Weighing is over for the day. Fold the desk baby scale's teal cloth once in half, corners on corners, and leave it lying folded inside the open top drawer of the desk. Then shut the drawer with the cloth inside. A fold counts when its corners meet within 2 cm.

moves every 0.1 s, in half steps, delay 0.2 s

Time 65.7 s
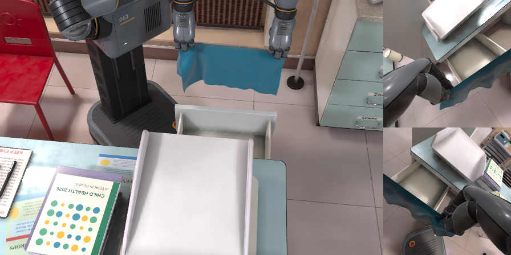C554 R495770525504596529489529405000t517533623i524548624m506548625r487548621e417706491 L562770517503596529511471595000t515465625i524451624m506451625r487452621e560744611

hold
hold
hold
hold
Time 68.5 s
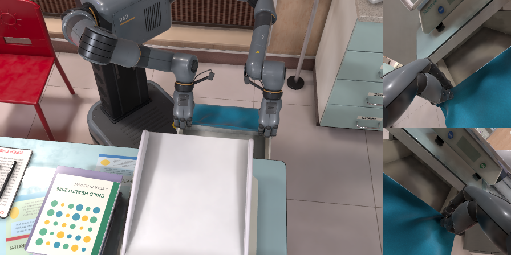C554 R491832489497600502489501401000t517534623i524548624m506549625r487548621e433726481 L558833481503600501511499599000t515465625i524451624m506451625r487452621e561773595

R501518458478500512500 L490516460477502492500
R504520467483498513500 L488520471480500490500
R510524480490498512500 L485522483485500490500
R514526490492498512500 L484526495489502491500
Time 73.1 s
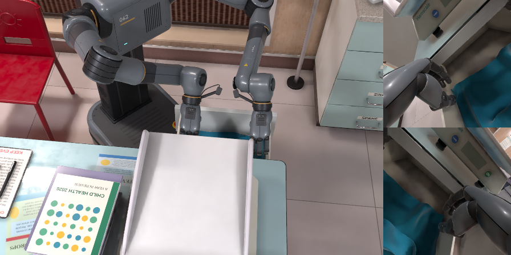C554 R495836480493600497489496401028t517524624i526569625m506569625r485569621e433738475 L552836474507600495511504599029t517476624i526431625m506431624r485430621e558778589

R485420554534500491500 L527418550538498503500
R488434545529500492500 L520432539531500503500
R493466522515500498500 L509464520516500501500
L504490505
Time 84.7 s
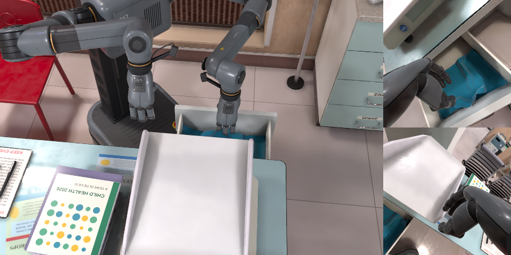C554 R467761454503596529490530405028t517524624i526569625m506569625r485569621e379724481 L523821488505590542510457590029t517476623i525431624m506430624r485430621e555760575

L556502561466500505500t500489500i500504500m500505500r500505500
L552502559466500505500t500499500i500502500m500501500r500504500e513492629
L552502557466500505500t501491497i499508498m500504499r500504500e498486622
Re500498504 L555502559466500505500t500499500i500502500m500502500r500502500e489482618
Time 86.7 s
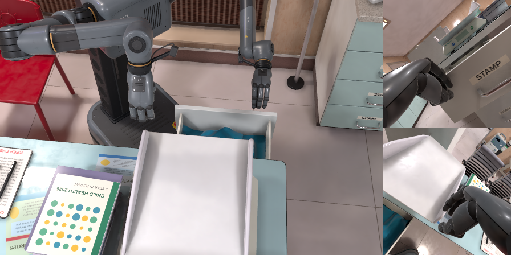C554 R467761454503596529490529405028t517524624i526569625m506569625r485569621e379723482 L556844522492576435508565575005t517464623i524443624m506442625r486442621e546785649

L493542455
L493524436
L491510421
L489504410
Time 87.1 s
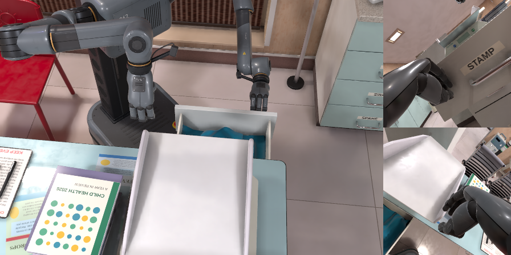C554 R467761454503596529489529405028t517524624i526569625m506569625r485569621e378723482 L555856517491566425507575565005t517464623i524443624m506442625r486442621e544799642

R501502498 L488502407m500496502
R499502497 L487500404m500495502
L487500404
L489498405m500494502
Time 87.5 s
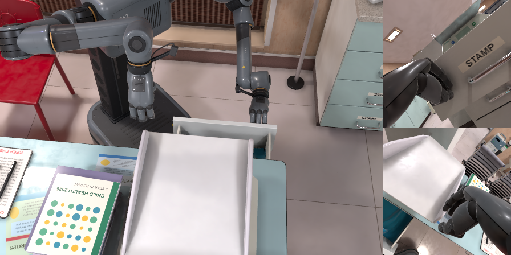C554 R467761454503596529489529405028t517524624i526569625m506569625r485569621e379723482 L554857499491566425507575565004t517464623i524443624m506446623r486442621e544808628

L489498405
L489498405m500494502
L490498408500498500500m500493502
L490498408m500493502
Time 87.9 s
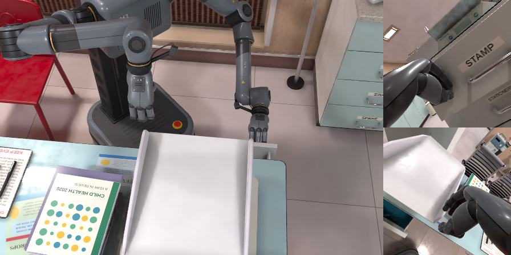C554 R467761454503596529489529405028t517524624i526569625m506569625r485569621e378723482 L551858479491566425507575565004t517464623i524443624m506445624r486442621e544813611

L489498410m500493503
L491496421
L494496439m500493503
L495496456
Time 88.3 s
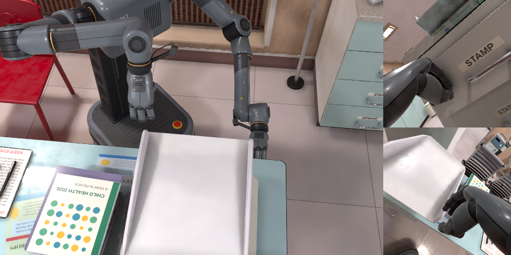C554 R467761454503596529489529405028t517524624i526569625m506569625r485569621e378723482 L549858459492566425507575565005t517464623i524443624m506443624r486442621e540814591

L496496465
L496496476
L499498487
hold
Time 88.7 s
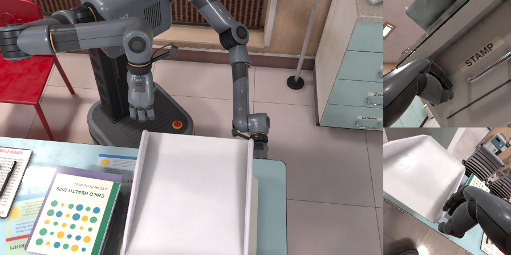C554 R467761454503596529490529405028t517524624i526569625m506569625r485569621e379723482 L548857449492565425507576565004t517464623i524443624m506444624r486442621e537812580

R499502497 L501500491m500489504
L500502493t500501500i500498500m500486504r500499500
R499500497 L502502515t500507500i501493500m500479504r499493500
L507498549504502500500t500512500i501488500m500471503r499488500
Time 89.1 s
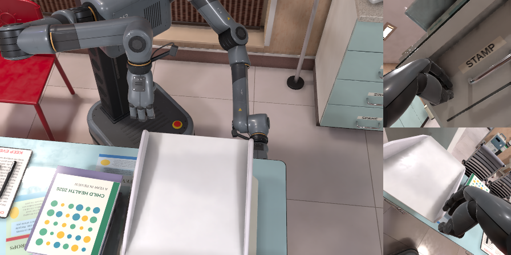C554 R467761455503596529489529405028t517524624i526569625m506569625r485569621e379723482 L548857449492565425507576565003t517464623i524443624m506447623r486442621e537812579

L510486573507502500500t500516500i501484501m500470500r499484500
L512476581513500499500t500518500i502483501m500485498r498483500
L511466580518500497500t500517500i502483500m500493498r499488500
L511462576521500497500t500512500m500500499r499489500
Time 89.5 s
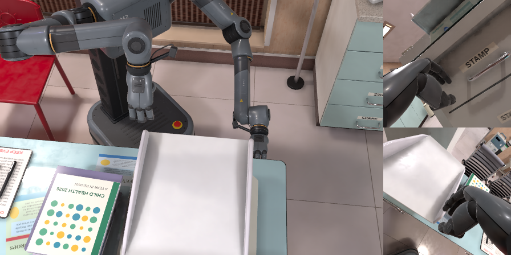C554 R466761454503596529489530405028t517524624i526569625m506569625r485569621e378723482 L549856459492568427508573568040t517478624i526428625m506415626r485427621e541813590

L509458572523500498500m500501500
L508454569524500499500
L505466548517500499500
L502486520
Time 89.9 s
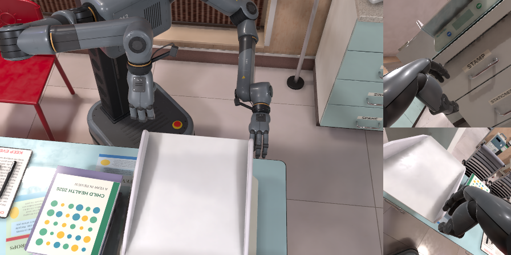C554 R467761454503596529490530405028t517524624i526569625m506569625r485569621e379723482 L551848476494579439509561578062t516492624i527414625m506413624r484414621e548807609

L501500503504502500500
L501500498
L500498500500500500500
hold
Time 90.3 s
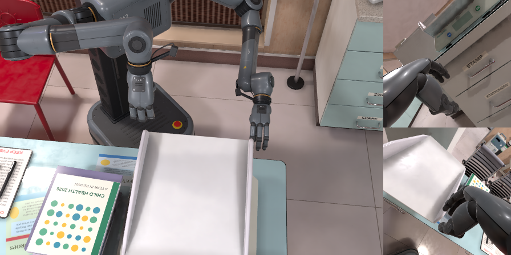C554 R467761454503596529489530405028t517524624i526569625m506569625r485569621e378723482 L552845481494583444509556582062t516493624i527414625m506414625r484414621e552800614

R500500500
hold
hold
hold
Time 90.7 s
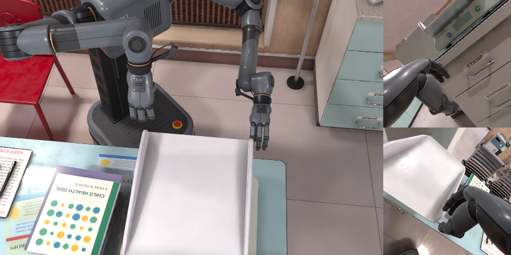C554 R467761454503596529489529405028t517524624i526569625m506569625r485569621e378723482 L551845481494582444509557582062t516493624i527414625m506414625r484414621e552800614

L500500500
hold
hold
hold
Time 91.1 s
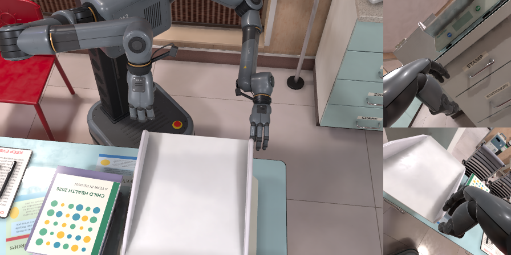C554 R467761454503596529489529405028t517524624i526569625m506569625r485569621e378723482 L551845481494582444509557582062t516493624i527414625m506414625r484414621e552800614

hold
hold
hold
hold
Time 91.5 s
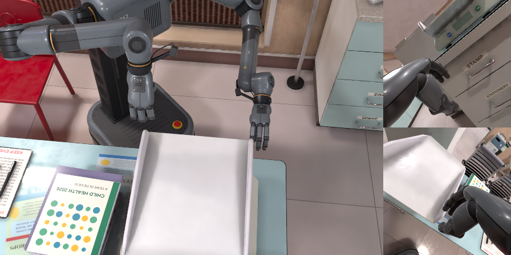C554 R467761454503596529489529405028t517524624i526569625m506569625r485569621e378723482 L551845481494582444509557582062t516493624i527414625m506414625r484414621e552800614

done
